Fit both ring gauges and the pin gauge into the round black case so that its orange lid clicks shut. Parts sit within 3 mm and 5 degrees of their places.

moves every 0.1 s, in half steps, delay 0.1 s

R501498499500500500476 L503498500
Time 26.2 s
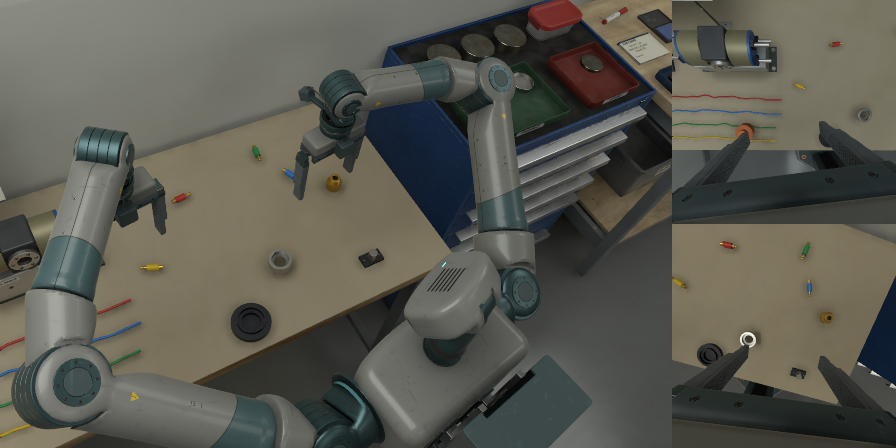C555 R535778460500600500578500563128e613724491 L442761400500600500578500563128e444710316

R497506492
R487520479500500500467
R473542462
R458562443
R448578428
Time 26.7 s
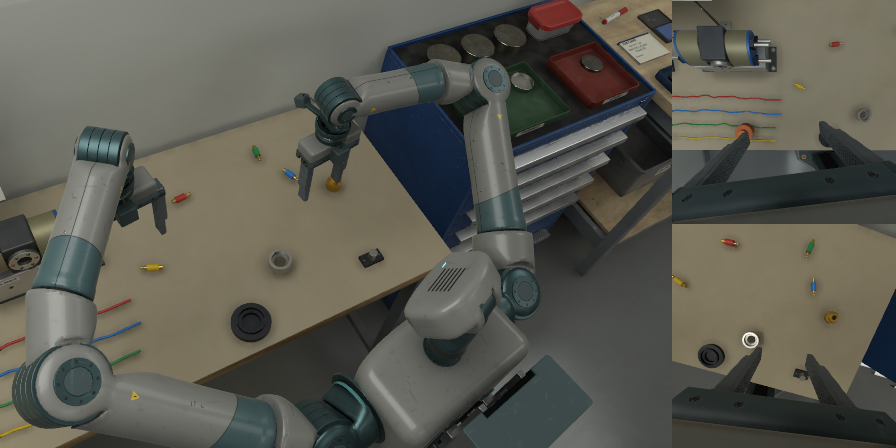C555 R531783456500600500578500563081e608725490 L442761400500600500578500563128e444710316

R441588421e411526490
R442596419e407530485
R444600421e407534483 L503498497
R451604431
R461604443
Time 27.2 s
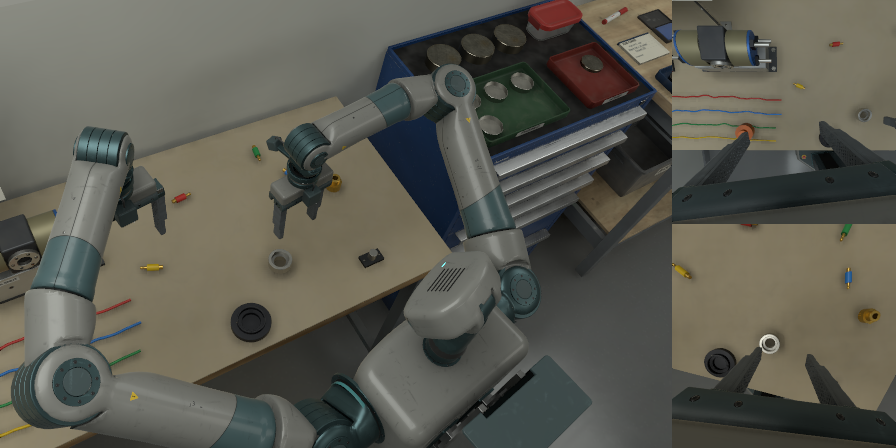C555 R519802441501600500578499563081e590731487 L442761400500600500578500563128e444710316

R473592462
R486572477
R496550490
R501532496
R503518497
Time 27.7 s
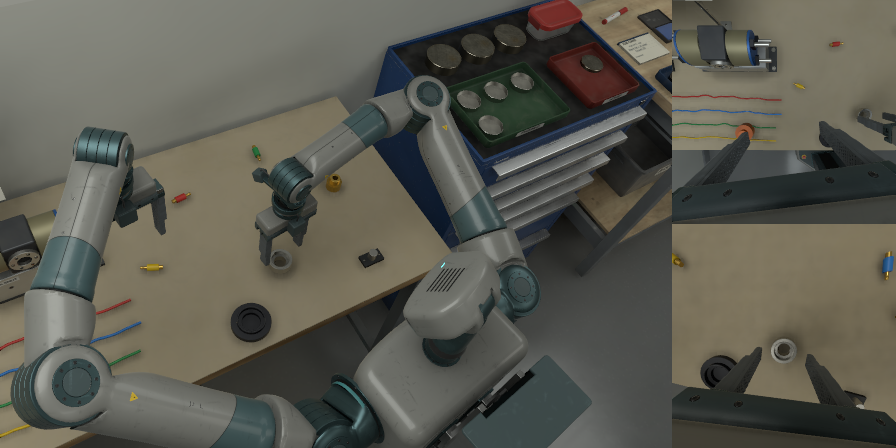C555 R516816436501600500578500563081e582739487 L442761400500600500578500563128e444710316

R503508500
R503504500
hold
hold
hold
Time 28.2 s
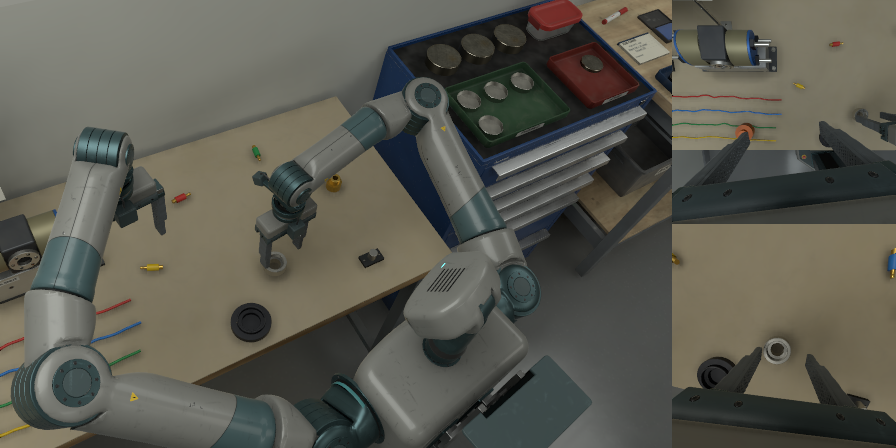C555 R516818436500600500578500563081e582740487 L442761400500600500578500563128e444710316

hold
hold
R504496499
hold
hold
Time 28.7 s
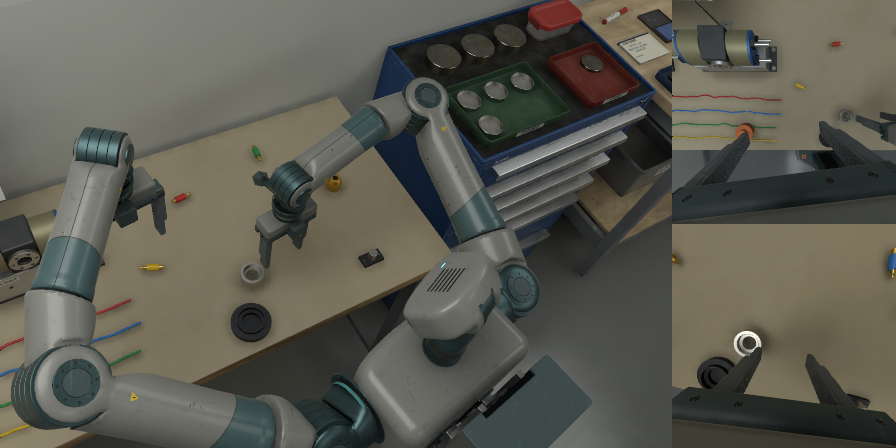C555 R516817436500600500578500563081e583740487 L442761400500600500578500563128e444710316

hold
R501498499
R487498490
R469498477
R445498462e439498467
R429500449e422500456
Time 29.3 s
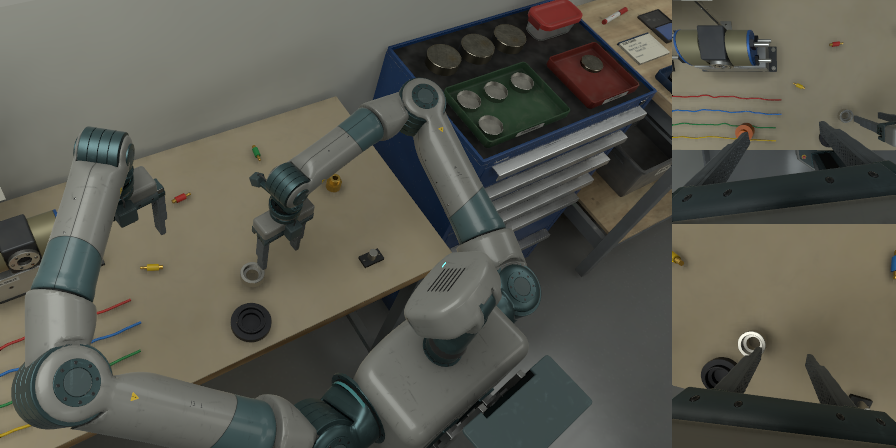C555 R512817433500600500578500563081e578740485 L442761400500600500578500563128e444710316

R429508449e425504456
R441520457
R462528473500500503500
R482532487
R496528496
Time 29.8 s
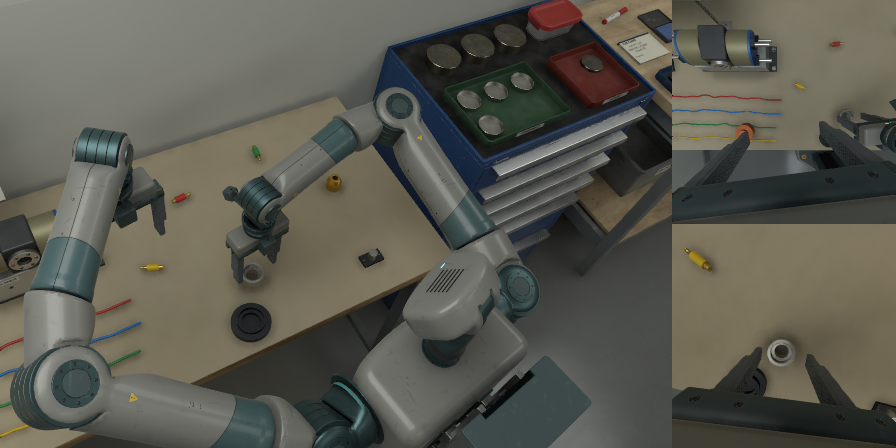C555 R501821426500600500578500563081e567741479 L442761400500600500578500563128e444710316

R500520500
R501512499
R501506499500500500460
R501502499500500500460
R503498500500500500460
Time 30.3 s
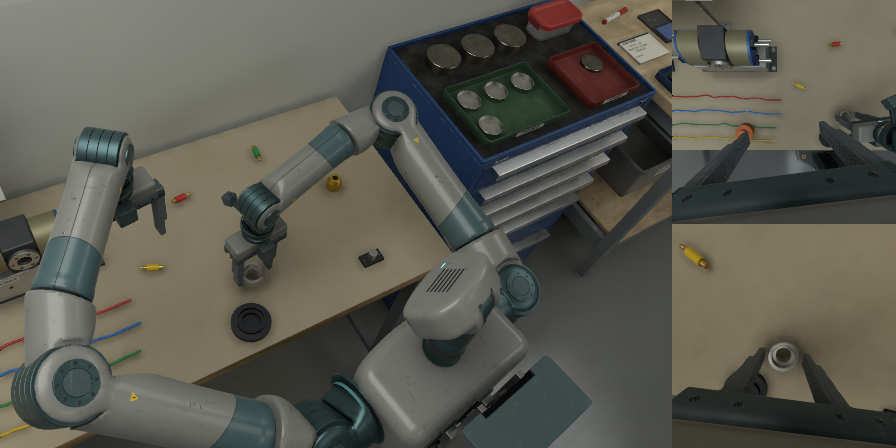C555 R500824426500600500578500563055e566743479 L442761400500600500578500563128e444710316

R503498500500500500490
R503498500500500500490
R503498500500500500490
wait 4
R503476500
R503454494
R503428477
R506416455
